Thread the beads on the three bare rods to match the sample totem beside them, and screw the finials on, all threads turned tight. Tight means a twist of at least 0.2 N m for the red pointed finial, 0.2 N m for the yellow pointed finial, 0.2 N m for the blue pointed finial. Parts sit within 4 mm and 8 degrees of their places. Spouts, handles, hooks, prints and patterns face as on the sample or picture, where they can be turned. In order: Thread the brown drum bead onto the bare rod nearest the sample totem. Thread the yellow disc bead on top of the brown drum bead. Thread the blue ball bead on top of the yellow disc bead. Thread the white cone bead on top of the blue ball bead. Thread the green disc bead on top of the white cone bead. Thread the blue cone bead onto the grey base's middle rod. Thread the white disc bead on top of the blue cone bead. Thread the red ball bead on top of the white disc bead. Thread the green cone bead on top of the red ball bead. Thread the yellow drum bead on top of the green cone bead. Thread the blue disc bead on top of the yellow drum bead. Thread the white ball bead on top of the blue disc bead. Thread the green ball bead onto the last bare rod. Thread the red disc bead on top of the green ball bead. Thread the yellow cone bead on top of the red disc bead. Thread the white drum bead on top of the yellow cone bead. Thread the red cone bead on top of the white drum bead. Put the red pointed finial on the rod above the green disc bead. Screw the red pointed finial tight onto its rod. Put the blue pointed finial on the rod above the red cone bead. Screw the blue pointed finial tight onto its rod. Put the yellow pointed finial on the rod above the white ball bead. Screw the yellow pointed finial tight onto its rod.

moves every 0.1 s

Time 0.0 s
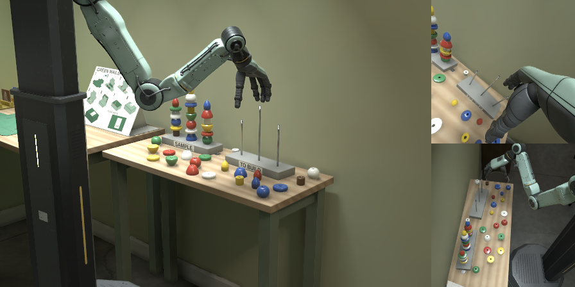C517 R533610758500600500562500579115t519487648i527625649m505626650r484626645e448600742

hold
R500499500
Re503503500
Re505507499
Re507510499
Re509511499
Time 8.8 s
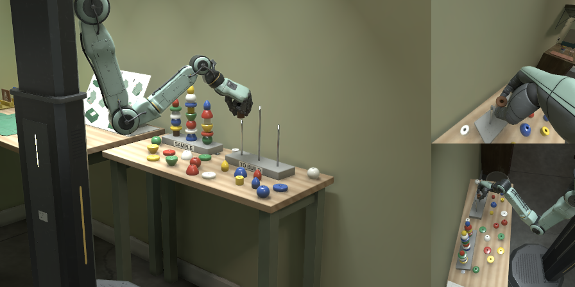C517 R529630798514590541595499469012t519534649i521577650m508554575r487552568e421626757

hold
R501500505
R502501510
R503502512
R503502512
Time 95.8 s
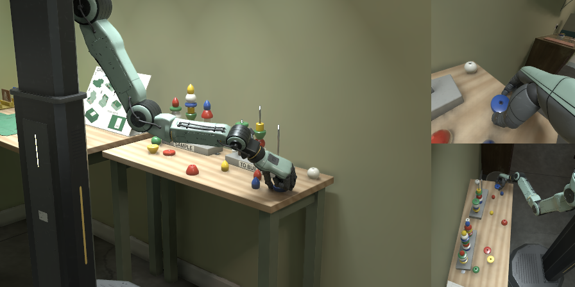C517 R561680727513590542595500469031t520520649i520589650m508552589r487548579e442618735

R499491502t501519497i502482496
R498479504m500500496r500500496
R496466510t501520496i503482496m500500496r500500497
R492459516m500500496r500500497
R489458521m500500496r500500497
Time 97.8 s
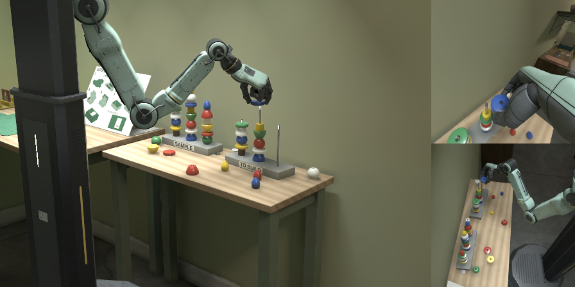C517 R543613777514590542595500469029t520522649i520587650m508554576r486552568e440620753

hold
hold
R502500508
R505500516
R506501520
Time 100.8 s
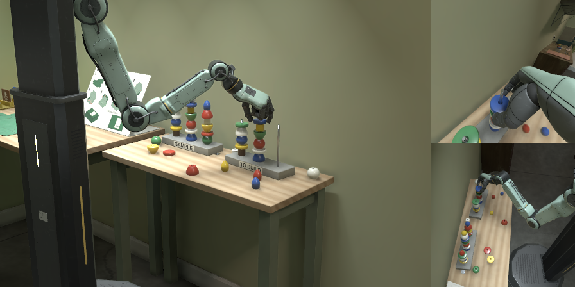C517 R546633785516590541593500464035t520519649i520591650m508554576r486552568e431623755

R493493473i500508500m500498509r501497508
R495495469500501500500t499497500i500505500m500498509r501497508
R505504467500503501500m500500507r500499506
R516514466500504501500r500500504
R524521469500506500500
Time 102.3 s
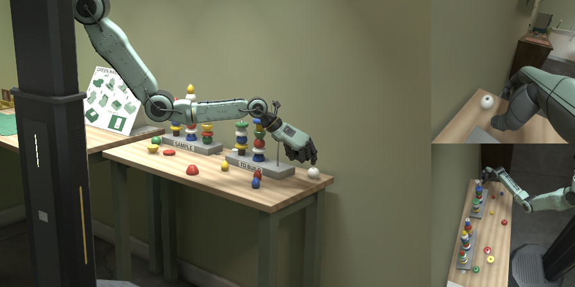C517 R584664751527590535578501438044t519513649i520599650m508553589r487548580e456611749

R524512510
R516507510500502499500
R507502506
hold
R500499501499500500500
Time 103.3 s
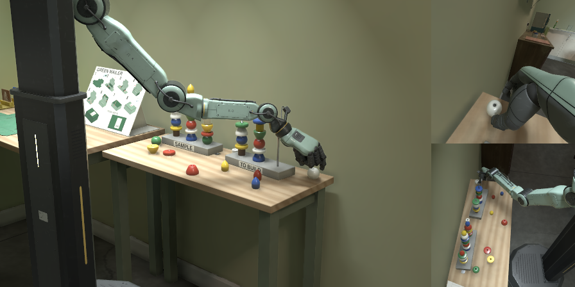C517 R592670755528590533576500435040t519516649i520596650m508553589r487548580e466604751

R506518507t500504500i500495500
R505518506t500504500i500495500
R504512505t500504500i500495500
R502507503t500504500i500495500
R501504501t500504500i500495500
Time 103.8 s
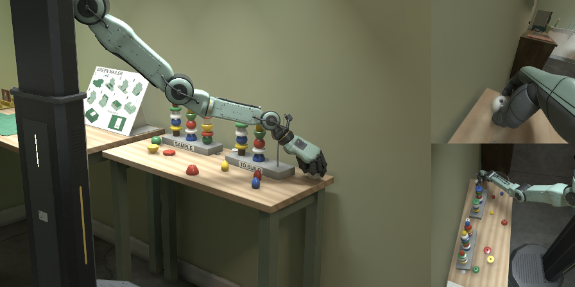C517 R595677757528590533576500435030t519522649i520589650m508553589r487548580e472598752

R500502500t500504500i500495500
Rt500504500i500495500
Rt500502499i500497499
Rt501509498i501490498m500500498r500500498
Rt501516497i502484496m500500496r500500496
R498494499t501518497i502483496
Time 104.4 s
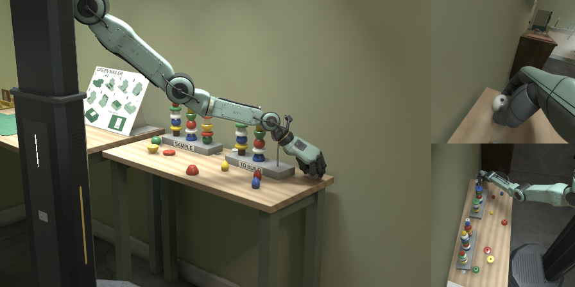C517 R595678757528590533576500435025t519524648i520585650m508553587r487549578e472597752

R495485496t502518497i503483496m500500496r500500496
R492478494500499500500m500500496r500500497
R489473494500498500500m500500496r500500497
R487469494501498500500i502482496m500500496r500501497
R486468494501497500500
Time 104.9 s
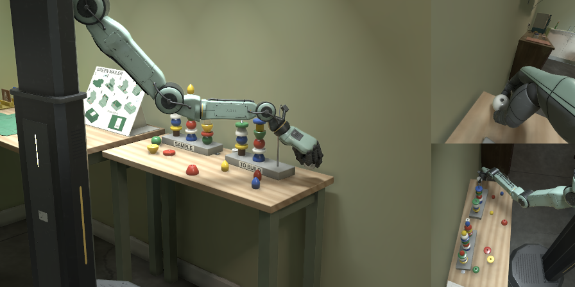C517 R590666755528590534577500437024t519525648i520584650m508553581r487549572e462607750

R483466495500496500500m500500496r500501497
R480463496500496500500
R476460498500496500500t503518496i502483496m500501497r500501497
R472457501500495500500
R469457504500494501500
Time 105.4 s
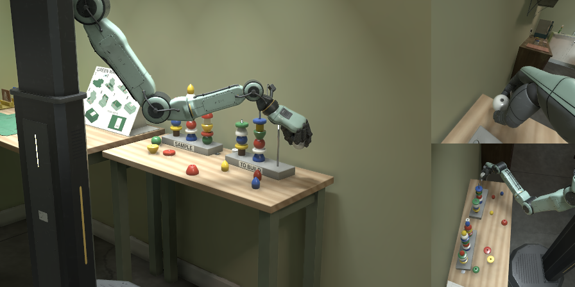C517 R577645753526590536582499442024t519525648i520584650m508554576r487550568e451614749

R468458508500494501500r500501499
R466461511501494501500
R465463514501494501500
R464465518500495501500
R464468523500495501500
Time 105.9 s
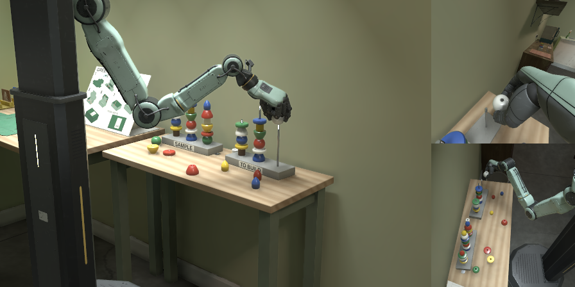C517 R558624760522590538587499451024t519525648i520584650m508554576r487551567e443619750

R465471528500495501500
R466475531501495501500
R475480532501496501500
R486487530
R495494521
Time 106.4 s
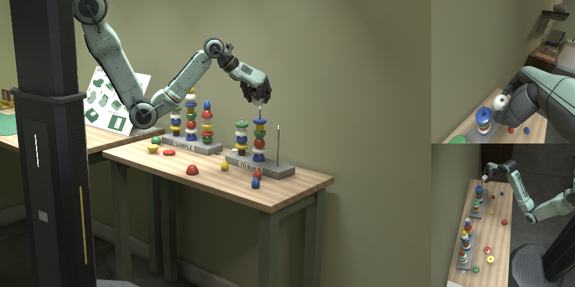C517 R543612776520590539590499456024t519525648i520584650m508554576r487551567e439620755

R499498509
hold
R500499499500499500500
hold
hold
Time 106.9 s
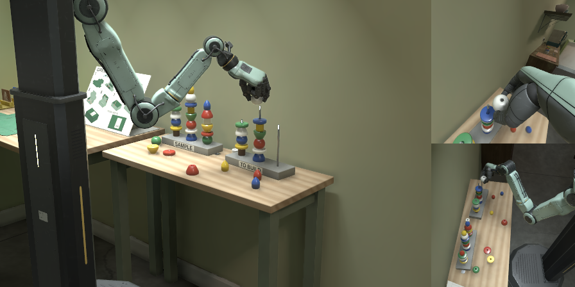C517 R542611778519590540590500457024t519525648i520584650m508554576r487551567e440620756

R502500505
R505500511
R507501515
R508502516
R506504514
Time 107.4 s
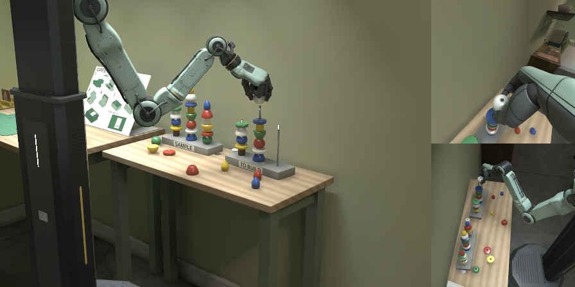C517 R545612784519590540590500457024t519525648i520584650m508554576r487551567e442619758

R504506508
R501506503
R500505501
R500506500
R500507500
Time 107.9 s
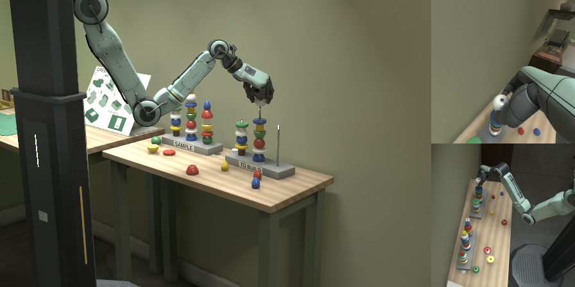C517 R547615786519590540590500457024t519525648i520584650m508554576r487551567e441619759

R500513500
R500519500
R500523500
R500524500
R500517500
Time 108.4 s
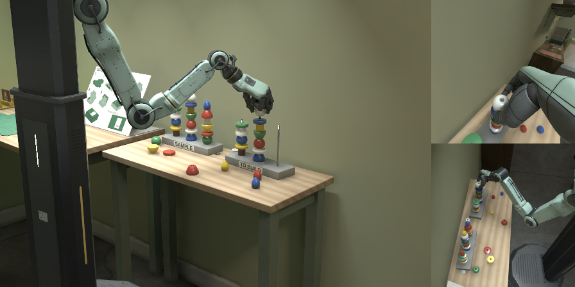C517 R546626786519590540590500457025t519525648i520584650m508554576r487551567e435622758

R500508500
hold
hold
Rt501517497
R500500500500499500500t501508499i501492499
R501500500500498500500t501500500i500501500
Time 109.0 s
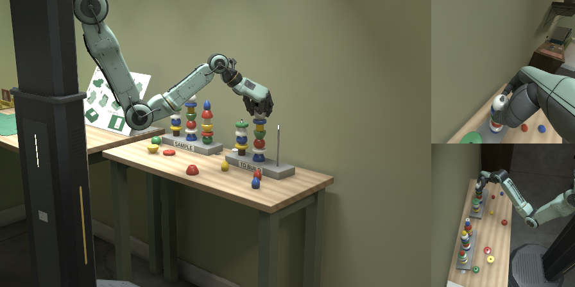C517 R546628786519590540591500458025t519525648i520584650m508554576r487551567e434622757

R501500500500498500500t500499500
R500500500500497500500i500501500
R500500500500497500500t500500499
R500500498500498500500t500499500i500501500
R495497489t500495500i500506500m500500501r500499501
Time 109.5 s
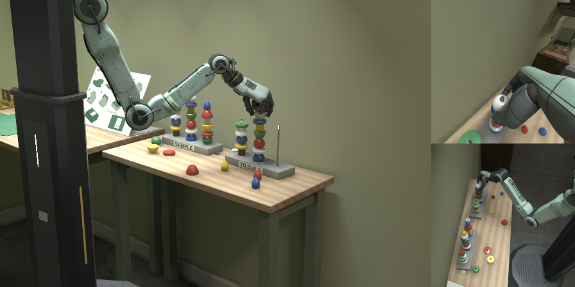C517 R547628786517590541593500462028t520522648i520586650m508554576r487551567e435622757

R490493480t500491500i500510500m500499506r500498506
R484492477t500490500i500512500m500498509r500497508
R477495479t500494500m500498509r500498508
R468500492m499500507r500499506
R459505507i500501500r500500504
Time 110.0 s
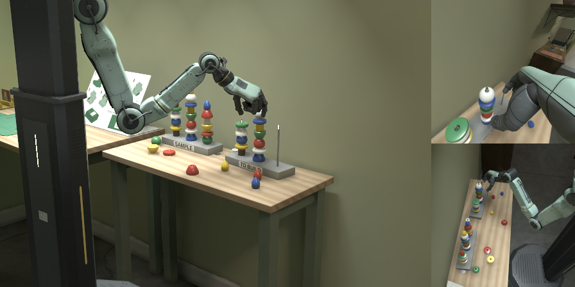C517 R536625777517590541593500462044t520512648i519599650m508551587r487548577e426625753

R456510518m500501503
R456513525
R457514528r500500501
R459514530500501500500
R461514531
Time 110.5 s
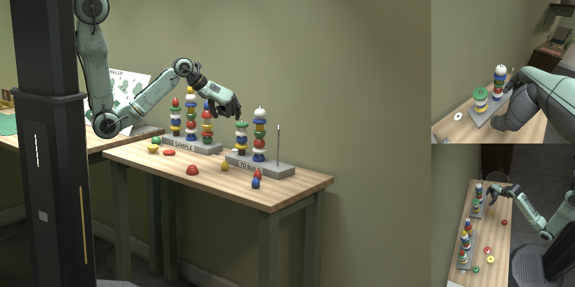C517 R512632790518590540592499461044t520512648i519600650m508552589r487548580e403628751

R461515532
R462516533501500501500
R463516533
R464515533
R465515533500500501500
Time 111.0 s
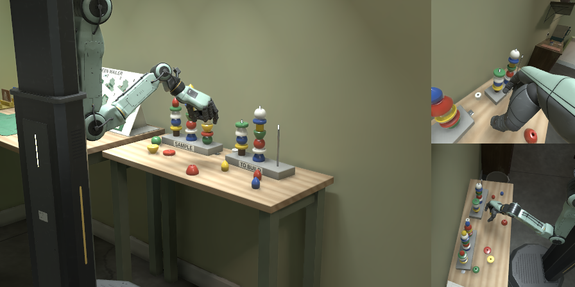C517 R491640808518590540592499460044t520512648i519600650m508552589r487548580e392628744

R466515533
R466516533501500501500
R466516534501500501500
R465516536
R465516536500500501500
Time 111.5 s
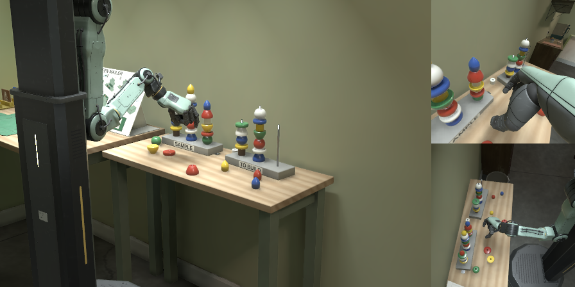C517 R472648827519590540591499459044t520512648i519600650m508552589r487548580e394628741

R466517536500501501500
R466517536
R466517537
R466517537
R467518537500500501500
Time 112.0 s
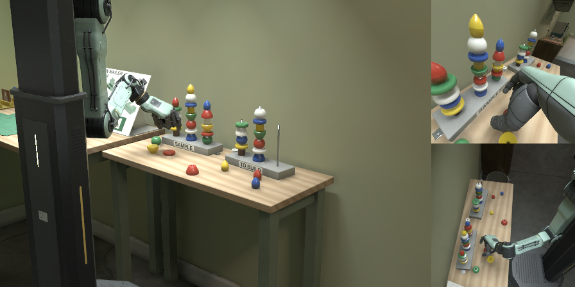C517 R453658847520590540591499458044t520512648i519600650m508552589r487548580e399629751

R467518536
R468518535
R474516530
R481514522
R489509512
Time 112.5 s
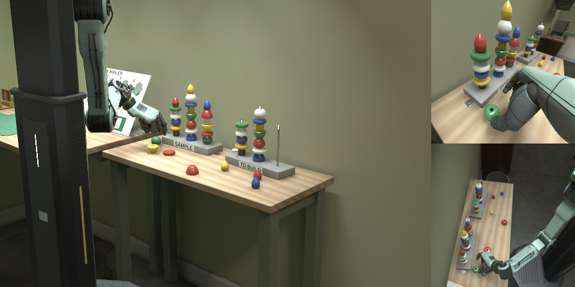C517 R438667864520590539590499457044t520512648i519600650m508552589r487548580e398627765

hold
hold
hold
R502506502t500502500i500499500
R503513505t500505500i500496500
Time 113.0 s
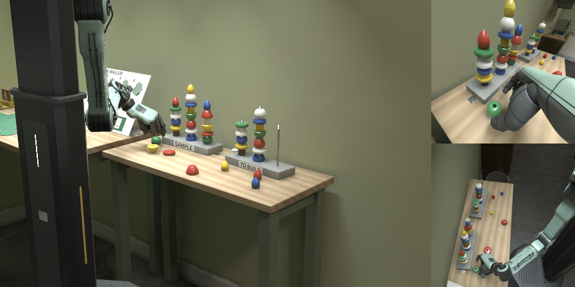C517 R437669865519590540591500458044t520513648i519600650m508552589r487548580e398627766

R503517507t500506500i500495500
R503518507t500505500i500495500
R503515506t500504500i500495500
R502510504t500504500i500495500
R501505502i500495500
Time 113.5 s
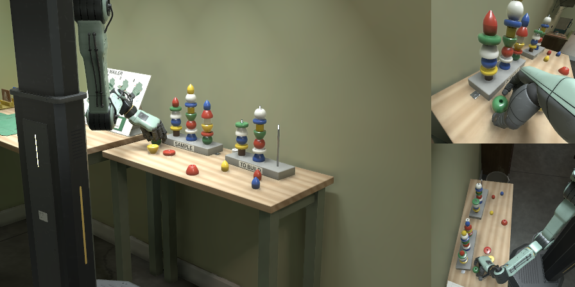C517 R438677869519590540591500458033t520520648i520592650m508552589r487548580e399627769

R500502501t500503500i500495500
R500501500t500503500i500495500
Rt500504500i500495500
Ri500495500
Rt500504500i501494500
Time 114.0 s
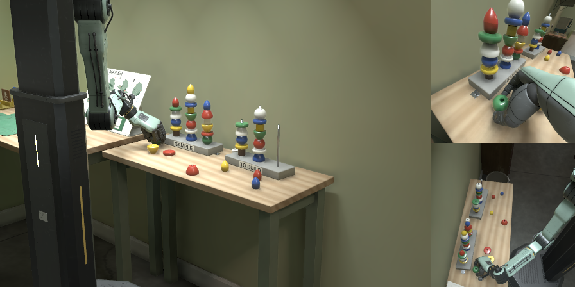C517 R438678869519590540591500458025t520524649i520585650m508552589r487548580e399627770

R501498499t500503500i500496499
R505490495t500510499i501490498m500500497r500501497
R510481489t501517497i502484496m500499496r500500496
R519476478t502518496i503484496
R528475469t502520496i503482496m500500496r500500497
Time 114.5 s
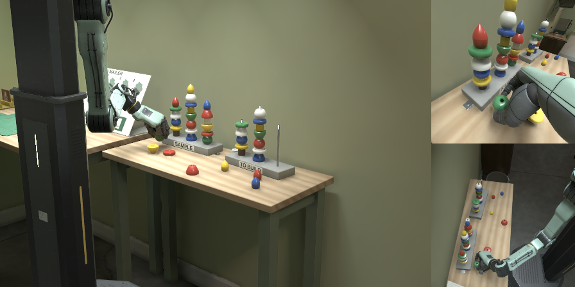C517 R445670862519590540591500458022t519526649i520583650m508552586r487548576e399627765

R533477464t502519496m500500496r500500497
R534480463500499500500i502481495m500500496r500500497
R534483462m500500496r500501497
R534484462500499499500m500500496r500501497
R535485462
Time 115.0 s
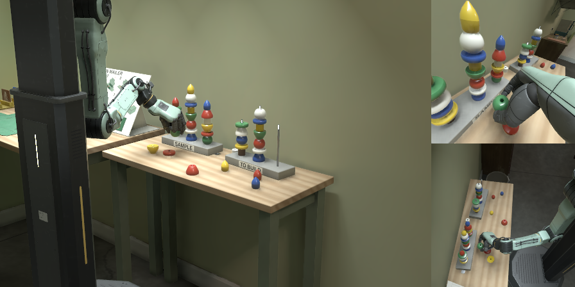C517 R464659841517590540592501460022t519526649i520583650m508552579r487550571e398629748

R536486462500499499500m500501497r500501497
R536486462
R536487463500500499500
R535487464500499499500m500501499r500501498
R535488464
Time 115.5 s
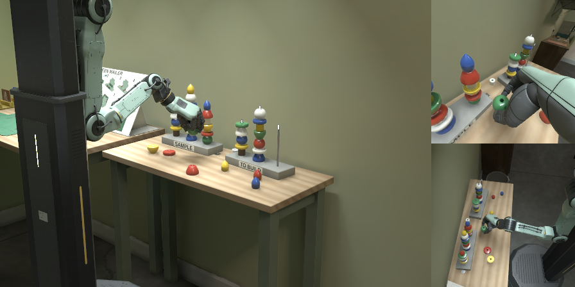C517 R483652820516590541593501463023t519526649i520583650m508554576r486551568e392628741

R535488464500500499500
R535488465500499499500
R536488465
R536489464499499499500
R536489464
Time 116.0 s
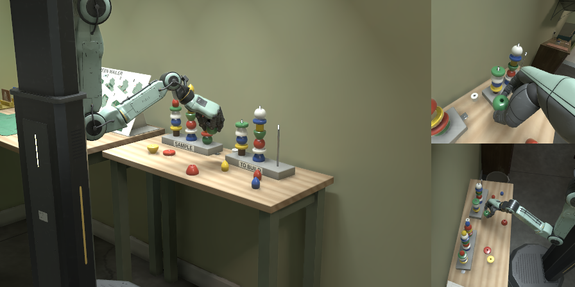C517 R503646800515590541594500465023t519526649i520583650m508554576r486551567e392628746

R537488464
R538488464500499500500
R538488464
R539488464499499499500
R539487465
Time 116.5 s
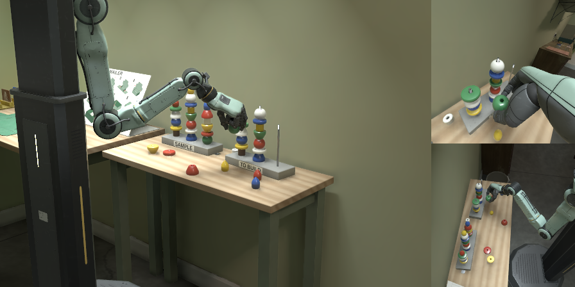C517 R524640780514590542595500467023t519526649i520583650m508554576r486551567e407628751

R539487466
R539487467500500500500
R540486468500499500500
R542485469
R542484473
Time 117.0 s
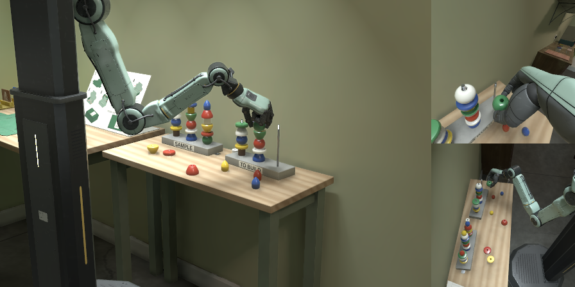C517 R546632762513590542595501469023t519526649i520583650m508554576r486551567e430624748

R542482479499499499500
R534483491
R522485503t503519496i502482496
R511491507
R503496505
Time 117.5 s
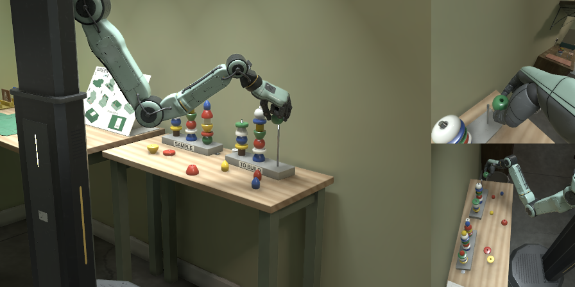C517 R560625760513590542595500470023t520526649i520583650m508554576r486551567e447617746

hold
hold
R502499506
R504500514
R505501517
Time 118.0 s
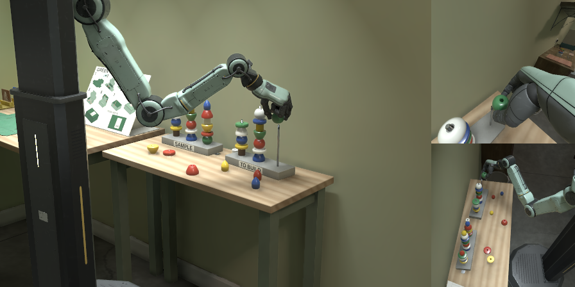C517 R561626764513590542595500470023t520526649i520583650m508554576r486551567e447616748

R505502516
R504503511
R502505506
R500505503
R499505501
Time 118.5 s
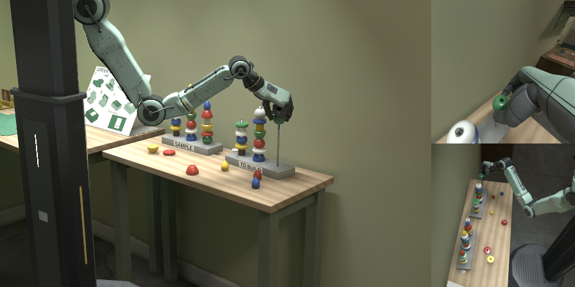C517 R563628768514590542595500470023t520526649i520583650m508554576r486551567e448616750

R500506500
R500509500
R500514500
R500521500
R499531500
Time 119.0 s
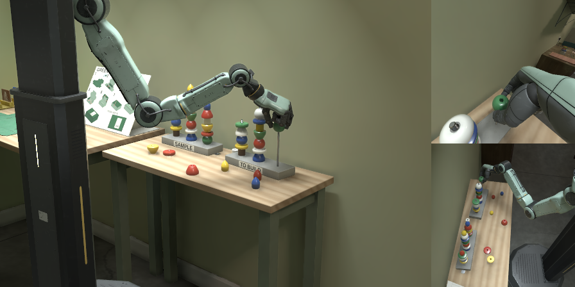C517 R563637768513590542595500470023t520526649i520583650m508554576r486551567e445617750

R499539500
R500542500
R500542500
R499542500
R500541500
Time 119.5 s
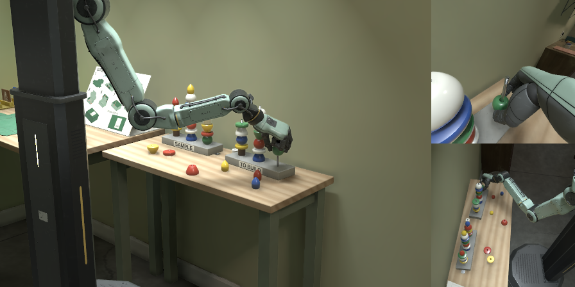C517 R563660768513590542595500470023t520526649i520583650m508554576r486551567e440620750

R500534500
R499524500
R499512499
hold
R500499500
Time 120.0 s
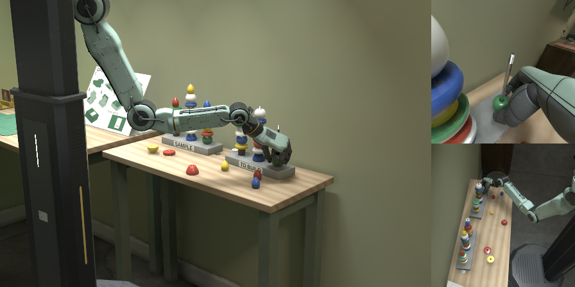C517 R563669768514590542595500470023t520526649i520583650m508554576r486551567e439620750

hold
hold
hold
R500499500500499500500t500510498i501491498
R500499500500498500500t500499500i500499500
R500499500500498500500i500501500
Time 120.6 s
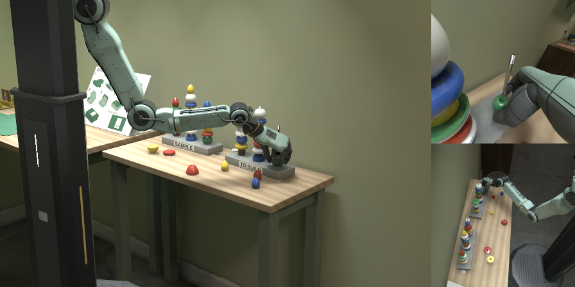C517 R563669768513590542596500471026t520524649i520584651m508554576r486551567e439620750

R500500500500498500500
R500500500500497500500t501500500i500501500
R499499498t500499500i500501500
R497497489500499500500t500495500i499505500m500500501r500500501
R493494480t500492500i500509500m500499506r500498506
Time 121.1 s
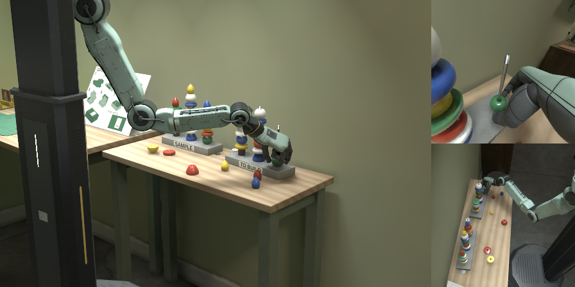C517 R562668765512590542597499475031t520521649i519588651m508554577r487551568e439620749

R488489475500499500500t499491500i500511500m500498509
R483486477500498500500t499490500i500510499m500498509r500499506
R473486487500494501500t499490500i500510499m500500507r500499507
R463488500500491501500t500494500
R459491512500488500500t500498500m500501503r500499504
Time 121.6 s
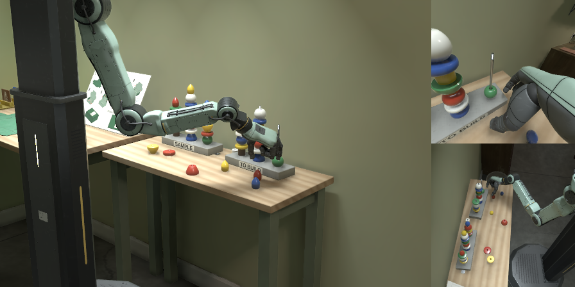C517 R547661759507590543599499484051t519508649i519603650m508552588r487548578e430624746

R457494521500485500500
R457497527501483501500t500501500r500500501
R458499530501483501500
R460500530500482501500
R462501531500481501500
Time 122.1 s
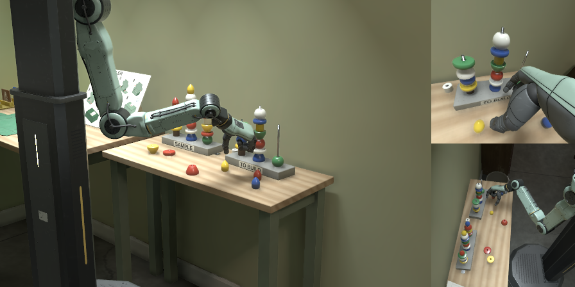C517 R524660774494590543599499516050t519509649i519604650m508553590r487548580e415627748

R463501531501481501500
R464501531501482501500
R466502532501482501500
R466503532501481501500
R466503532500481501500
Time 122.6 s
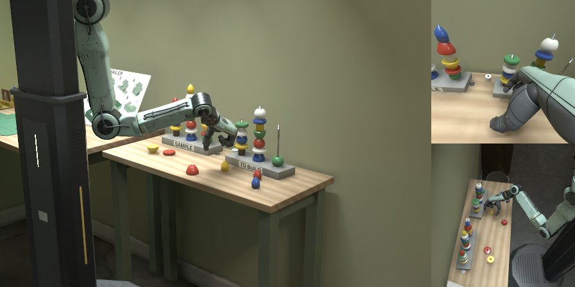C517 R504661790479590538588500548050t519509649i519604650m508553590r487548580e408628750

R466503533500481500500
R466503534501482500500
R465504535501482501500
R465505536500482501500
R464505537501482501500
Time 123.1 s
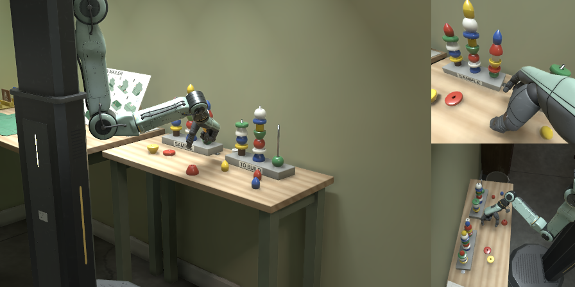C517 R484663809468590528566500575050t519509649i519604650m508553590r487548580e403628751

R464505538501483501500
R463506538501484500500
R463507538501486500500
R465507536500488501500
R473508529500492501500
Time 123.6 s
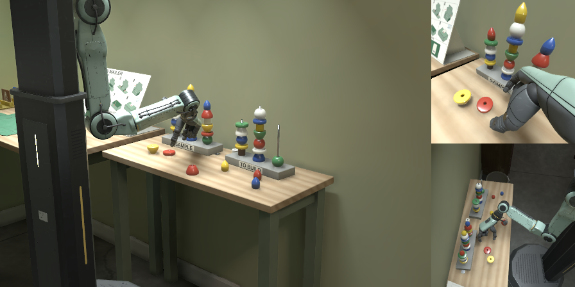C517 R465666828461590519544500590050t519509649i519604650m508553590r487548580e401628751

R481507521
R489505511
R497502503501500500500
R500500500
hold
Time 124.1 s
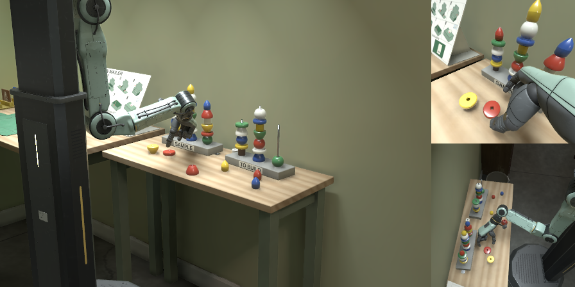C517 R461668832461590519543500590050t519509649i519604650m508553590r487548580e400629751

R500501501t500501500i500497500
R497508502t500504500i500494500
R493515503i500494500
R491521504t500504500i500494500
R491522505t500504500i500495500
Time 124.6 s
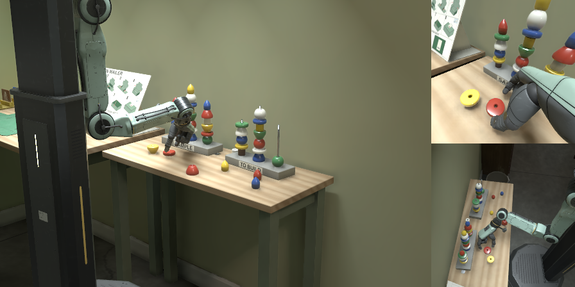C517 R458675834460590519543500590042t519513649i519596650m508553590r487548580e399629750

R492518504t500504500i500495500
R494512502t500504500i500495500
R497507501t500504500i500495500
R498504501t500504500i500496500
Rt500504500i500496500
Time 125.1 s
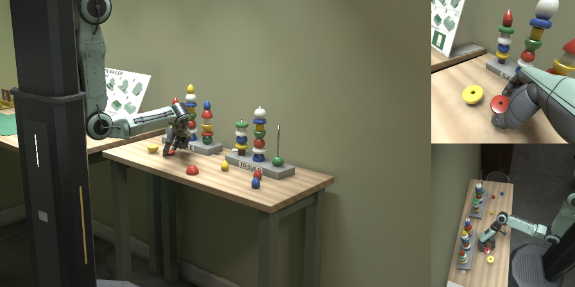C517 R456680835461590519543500590035t519517649i519589650m508553590r487548580e397628749

Rt500505500i500496500
Rt500505500i500496500
Rt500503500i500498500
Rt500510499i501492499m500500498r500500498
Rt501517497i502486497m500499496r500500496
R500500499t501520497i503484497
